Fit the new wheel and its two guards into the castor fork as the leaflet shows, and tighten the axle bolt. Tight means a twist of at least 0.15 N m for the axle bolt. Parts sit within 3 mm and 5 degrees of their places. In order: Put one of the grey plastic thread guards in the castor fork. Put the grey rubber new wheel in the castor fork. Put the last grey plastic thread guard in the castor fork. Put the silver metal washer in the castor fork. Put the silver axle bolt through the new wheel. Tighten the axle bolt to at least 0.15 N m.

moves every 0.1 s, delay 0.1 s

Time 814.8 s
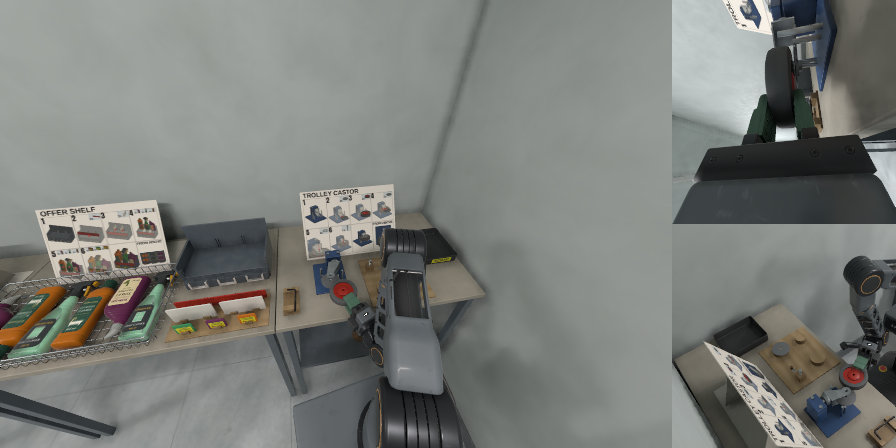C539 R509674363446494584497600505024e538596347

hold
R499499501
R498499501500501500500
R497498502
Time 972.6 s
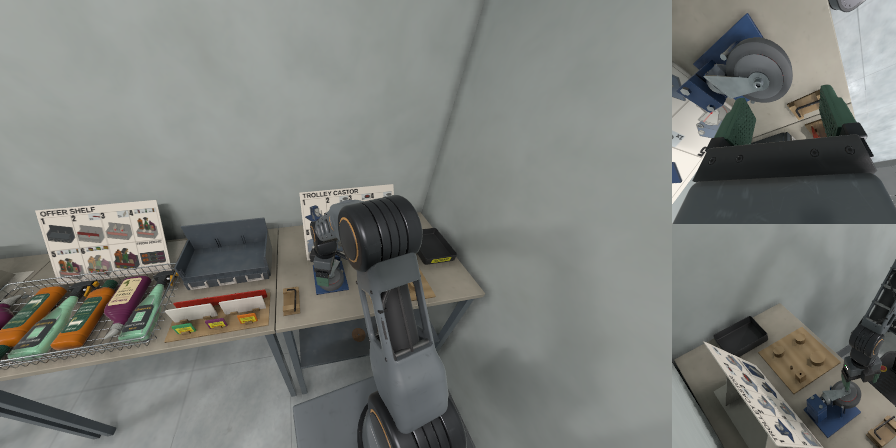C539 R490657375500600501487501401080e515554313

R498498492499483500500
R498498492500482500500
R497498492500482500500
R497498492500482500500
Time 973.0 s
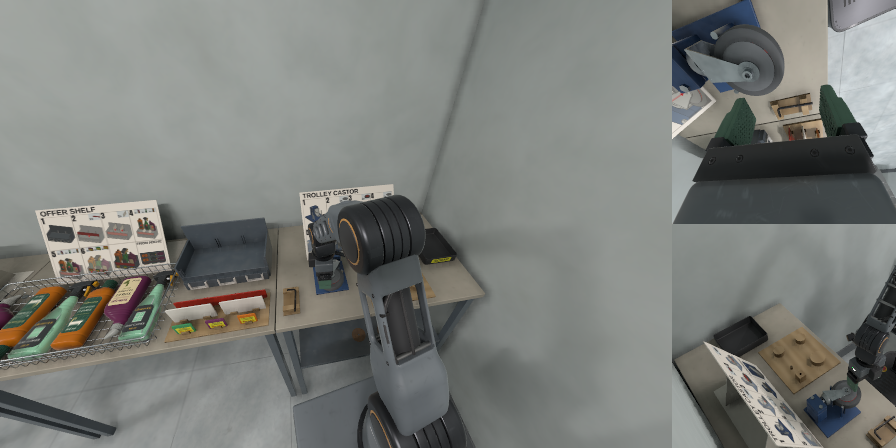C539 R489656372500600500514500401080e515552311

R497498492500482500500
R497499491500481500500
R497499492500481500500
R497499492500481500500
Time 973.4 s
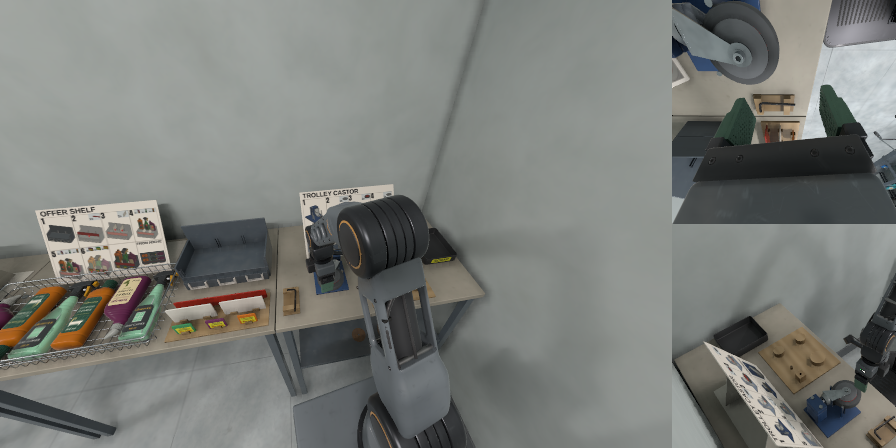C539 R488655368500600500540500409080e514551309

R498499492500482500500
R498499494500489500500
hold
hold
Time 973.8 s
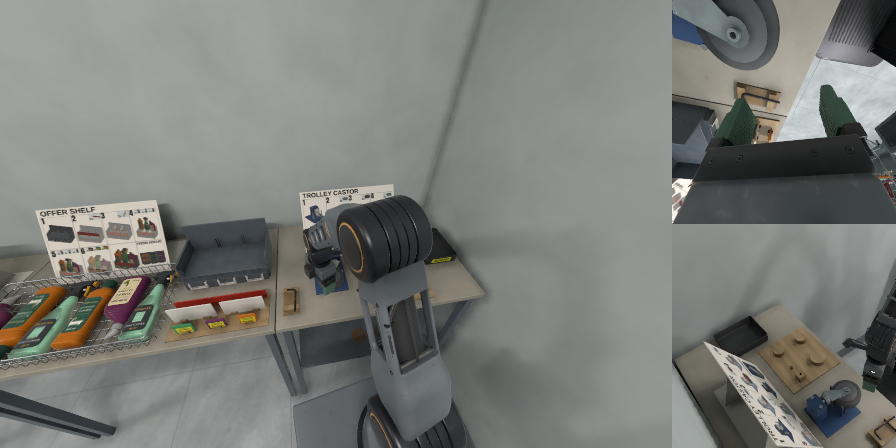C539 R487655365500600500561500421080e515550306

hold
hold
hold
hold
